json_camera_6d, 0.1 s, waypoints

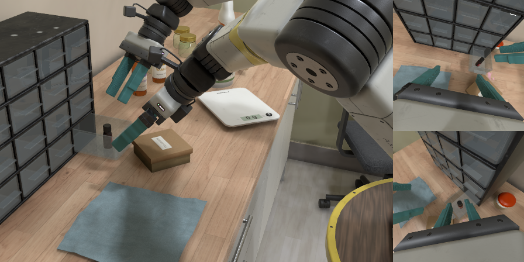R -181 -85 1105, -50 86 -1, -67 -39 63, 36. L -130 0 977, -66 52 54, 34 -44 83, 104. Camera 602, 4 -88 -48
{"right": {"position": [-0.181, -0.085, 1.105], "rotation": [-0.543, -0.322, -0.776, -0.673, -0.385, 0.631], "gripper": 0.036}, "left": {"position": [-0.130, 0.000, 0.977], "rotation": [-0.673, -0.731, -0.113, 0.337, -0.440, 0.833], "gripper": 0.104}}

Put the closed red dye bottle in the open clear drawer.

{"right": {"position": [-0.161, -0.125, 1.102], "rotation": [-0.543, -0.322, -0.776, -0.674, -0.383, 0.631], "gripper": 0.036}, "left": {"position": [-0.130, 0.000, 0.978], "rotation": [-0.673, -0.730, -0.114, 0.336, -0.440, 0.833], "gripper": 0.104}}
